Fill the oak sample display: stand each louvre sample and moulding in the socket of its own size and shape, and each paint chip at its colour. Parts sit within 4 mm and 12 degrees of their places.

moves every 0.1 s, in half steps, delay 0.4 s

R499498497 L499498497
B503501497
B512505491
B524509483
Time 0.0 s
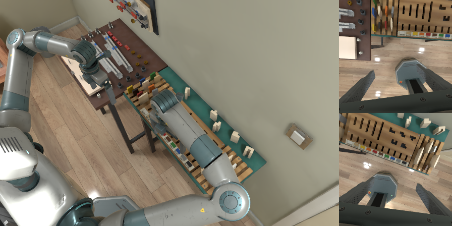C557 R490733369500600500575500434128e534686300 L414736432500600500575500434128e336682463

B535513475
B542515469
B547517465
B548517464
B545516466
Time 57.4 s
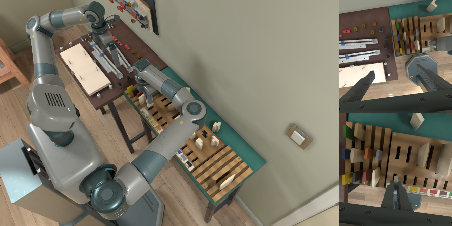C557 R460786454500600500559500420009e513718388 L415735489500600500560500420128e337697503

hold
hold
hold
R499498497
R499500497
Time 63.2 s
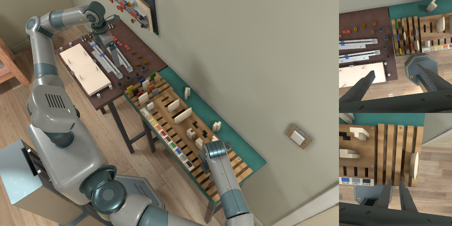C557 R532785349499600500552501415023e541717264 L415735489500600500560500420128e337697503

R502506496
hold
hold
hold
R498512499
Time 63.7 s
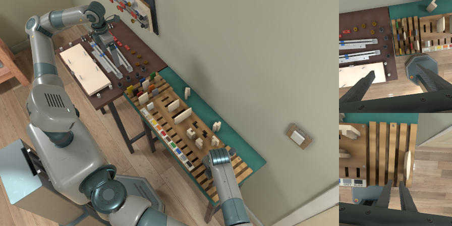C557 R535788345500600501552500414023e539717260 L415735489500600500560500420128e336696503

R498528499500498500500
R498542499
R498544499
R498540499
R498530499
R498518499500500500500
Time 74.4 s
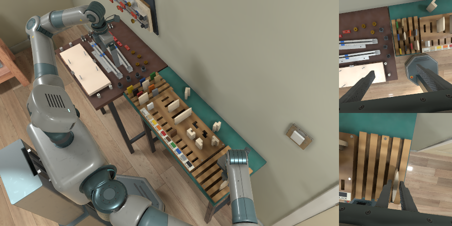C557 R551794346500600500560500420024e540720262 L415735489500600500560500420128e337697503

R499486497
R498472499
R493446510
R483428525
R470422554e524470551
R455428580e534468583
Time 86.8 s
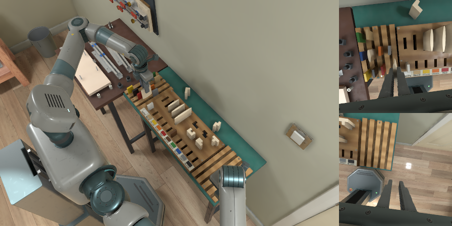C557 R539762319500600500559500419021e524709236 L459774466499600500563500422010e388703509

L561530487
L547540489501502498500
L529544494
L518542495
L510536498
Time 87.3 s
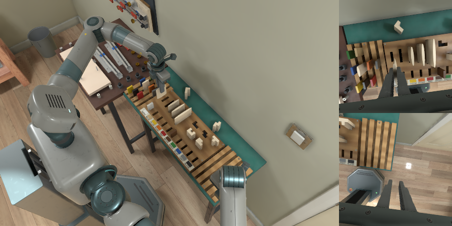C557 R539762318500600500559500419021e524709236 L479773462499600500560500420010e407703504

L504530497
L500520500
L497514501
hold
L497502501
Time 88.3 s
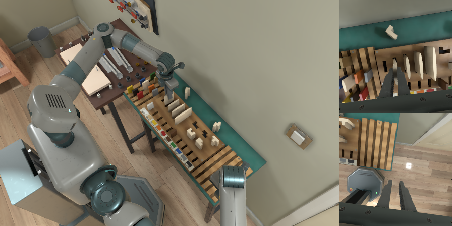C557 R539762318500600500559500419021e524709236 L485785461499600500559500420010e412710502

L496512500
L496512500
L497512501
L497514501
L497514501
L496514500
L496512500
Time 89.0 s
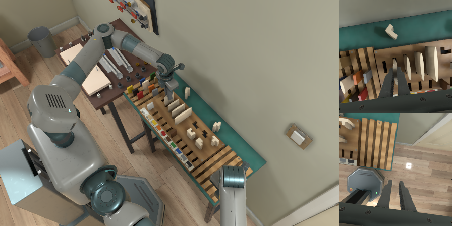C557 R539762318500600500559500419021e524709236 L485787461499600500559500420010e412711502

L497512501e503500499
L497512501e503502499
Re501494503 L500512500
L498512499
L497510501
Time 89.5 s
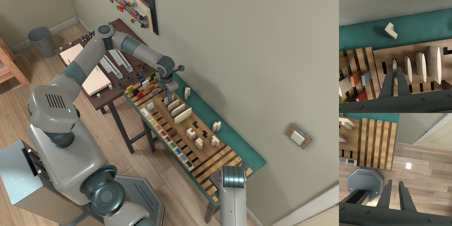C557 R539762318500600500559500419021e524709236 L485790461499600500559500420010e412713502

hold
hold
hold
L498498499500500500513
L498496499
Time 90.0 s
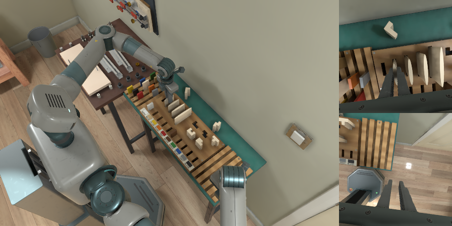C557 R539762318500600500559500419021e524709236 L485793461499600500559501420010e412713502

L498486499
L497472501
L494448504
L488428507
L472420522500502500500
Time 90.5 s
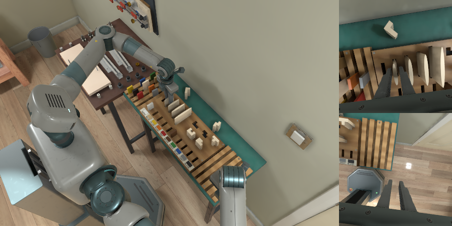C557 R539762318500600500559500419021e524709236 L485793461499600500559500420023e412713502

L457426539500506500500
L441450554500508500500
L433472561500508500500
L434494559500508500500
L441510554500508500500
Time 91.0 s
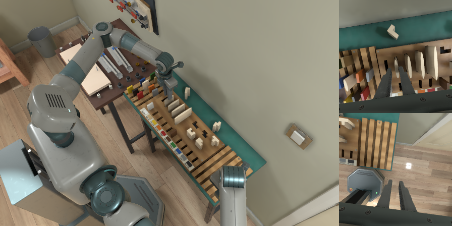C557 R539762318500600500559500419021e524709236 L483781463500600500559500419023e407706504

L450524545500506500500
L459534536500506500500
L470540526
L481540517e483516503
L489536508
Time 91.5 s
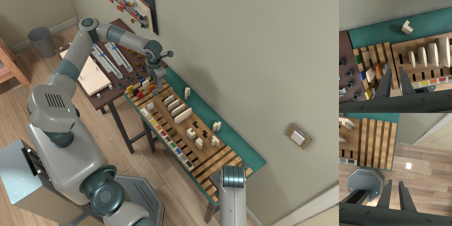C557 R539762319500600500559500419021e524709236 L470777475500600500554500416023e390706508

L494530504
L495522502
L496514500
hold
hold
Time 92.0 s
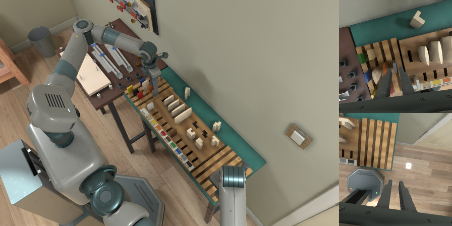C557 R539762319500600500559500419021e524709236 L465785480500600500552500415023e386710509

hold
hold
hold
hold
hold
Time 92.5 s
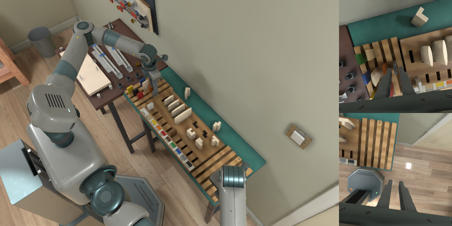C557 R539762319500600500559500419021e524709236 L465788480500600500552500415023e385711509

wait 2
L497500501
L497512501
L495528502499500502500
L495542502
L497546501
L498540499
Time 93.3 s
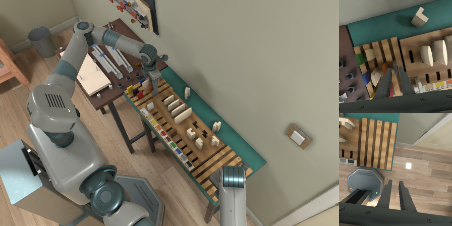C557 R539762318500600500559500419021e524709236 L465788480500600500552500415023e385711509

L498530499
L498516499
hold
hold
hold
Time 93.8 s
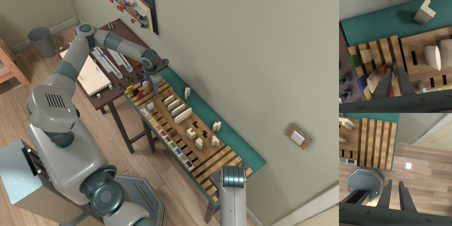C557 R539762319500600500559500419021e524709236 L464797480499600500552500415023e386716509

L496500500500500500477
hold
hold
L497498501
L497496501
L497486501
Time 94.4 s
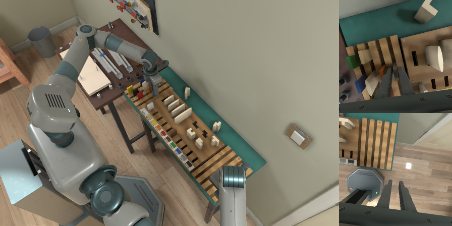C557 R539762318500600500559500419021e524709236 L465798480499600500552500415009e386716509

L498468499
L502436492
Re503500504 L507410481e514452498
L516394461500498500500e531444495
L527392440e546444491
L536406415e573450482
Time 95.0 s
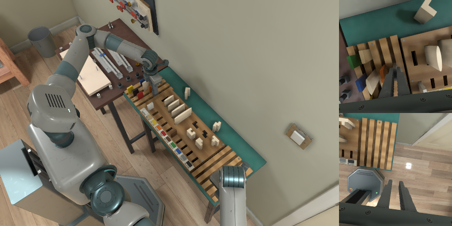C557 R539762319500600500559500419021e524709236 L465795480499600500552500415009e386714509

L545426397500498500500e590456474
L551450385
L554468377500498500500
L555484376498496499500
L554494373498496499500
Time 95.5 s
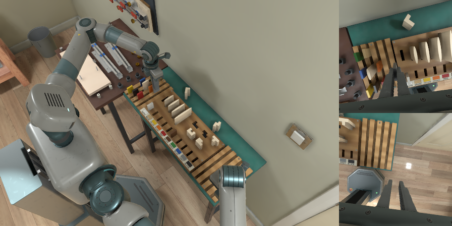C557 R539762319500600500559500419021e524709236 L470775469499600500553500415009e397703507

L556500374498496499500e615492440
L556502374
L556502374498496499500
L556502374499496497500
L555504376499496497500
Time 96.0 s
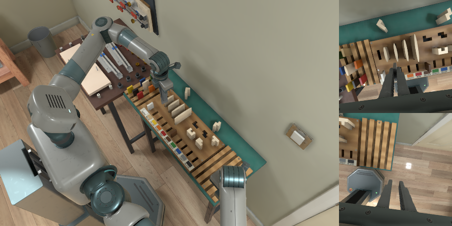C557 R539762318500600500559500419021e524709236 L483769442499600500555501417009e422699497

L554506377
L551512383498496499500
L548516390e581508408
L543524401
L537530413499498497500
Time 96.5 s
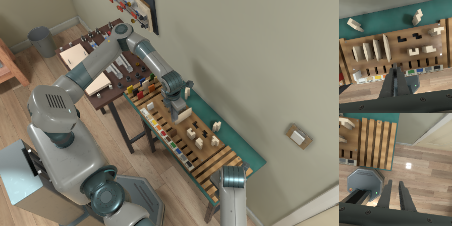C557 R539762318500600500559500419021e524709236 L496770415499600500557501418009e445699480

L530540428
L525544443
L518548458
L511546472
L506542483
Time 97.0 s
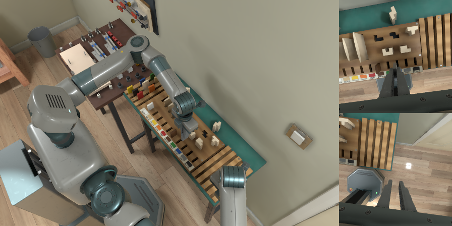C557 R539762318500600500559500419021e524708236 L506775393499600500559500419009e460702462

L502534492
L498524495
L496516498
hold
L497502501
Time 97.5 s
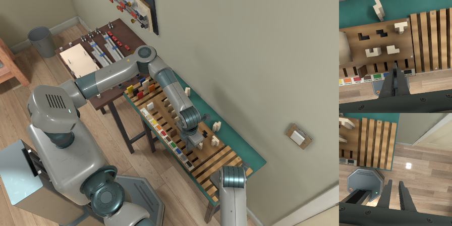C557 R539762318500600500559500419021e524708236 L510785385500600500559500419009e464708456

hold
hold
hold
hold
hold
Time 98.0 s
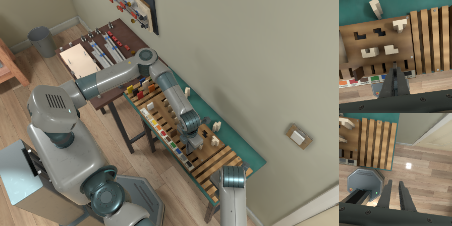C557 R539762318500600500559500419021e524708236 L510788385500600500559500419009e464710456

hold
L495500502
L495504502
L495508502
L497512501
L497512501
L497512501
L496512500
L496512500
L496512500
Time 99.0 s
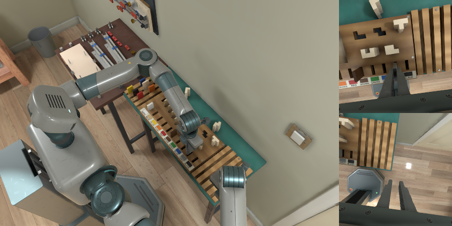C557 R539762318500600500559500419021e524708236 L510790385500600500559500419009e464711456

L498512499
L498512499
L498512499
L497512501
L497512501
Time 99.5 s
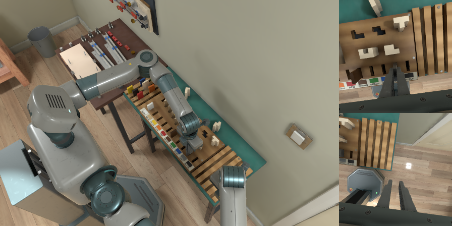C557 R539762318500600500559500419021e524708236 L510794385500600500559500419009e464713456

L497510501
hold
hold
hold
hold
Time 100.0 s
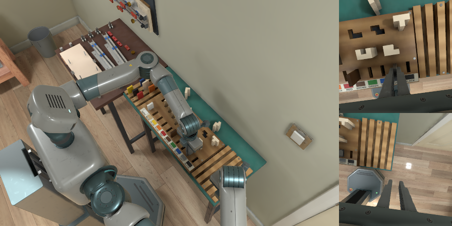C557 R539762318500600500559500419021e524708236 L510796385500600500559500419009e464715456

L497498501500498500533
L497494501
L499484502
L502472505
L517452519500498500500
L534436536500494500500
L556434555500490500500
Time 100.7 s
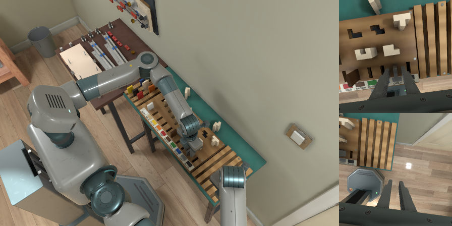C557 R539762318500600500559500419021e524708236 L510796385500600500560500420042e465715456

L567444568500484500500
L577458575501482498500
L578470577501480498500
L575482576501480498500
L570488571501480498500
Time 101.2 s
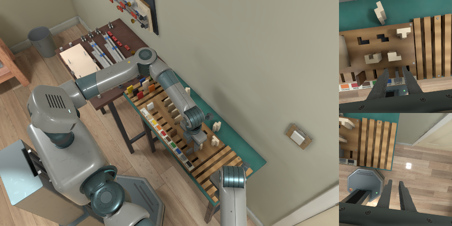C557 R539762318500600500559500419021e524708236 L517786392499600500563500422042e463708458

L565492564501482498500
L561498558501484498500
L553504552501486498500
L546510548501488498500
L538518540
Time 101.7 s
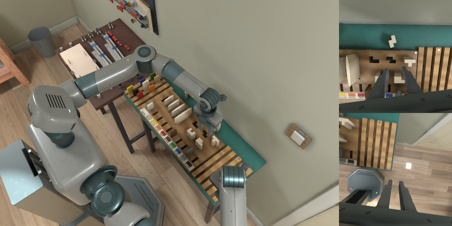C557 R539762318500600500559500419021e524708236 L534781408499600499574500432042e464707457

L531524533501494498500
L520526523
L511524514
L504520506
L501514503
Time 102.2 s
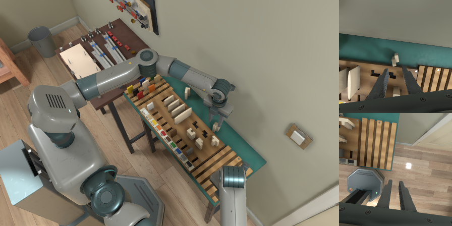C557 R539762318500600500559500419021e524708236 L545783419499600499579500439042e467710452

hold
L497502501
hold
hold
hold
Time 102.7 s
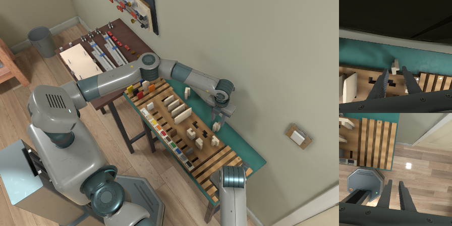C557 R539762318500600500559500419021e524708236 L547788421500600500580500440042e467713451

L496512500
L495526502
L495540502
L496544500
L496540498
L496530498
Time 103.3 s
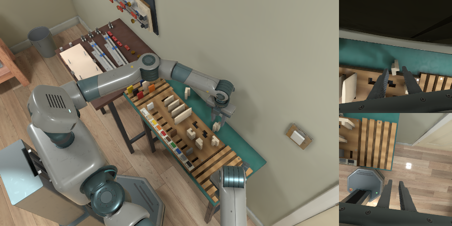C557 R539762318500600500559500419021e524708236 L547790421500600500580500440042e467714451

L497516501
hold
hold
hold
L497498501500500500460
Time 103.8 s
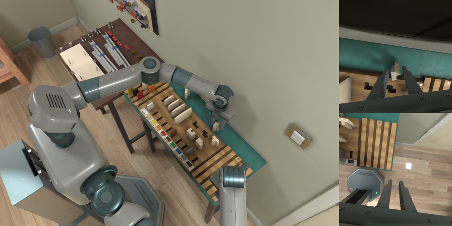C557 R539762318500600500559500419021e524708236 L547798421500600500580500440042e467719450

L496498500500500500460
L496498500500500500469
hold
L497496501
L497486501
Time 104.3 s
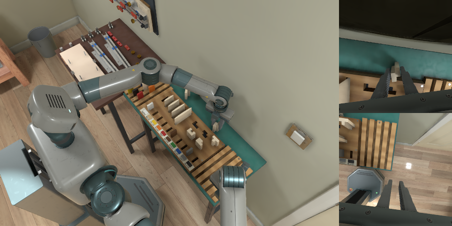C557 R539762318500600500559500419021e524708236 L547799421500600500580500440025e467719450

L497470501500498500500
L494442499
L490420498500492500500
L482412491500472500500
L470420484500450500500
L463442480500428500500
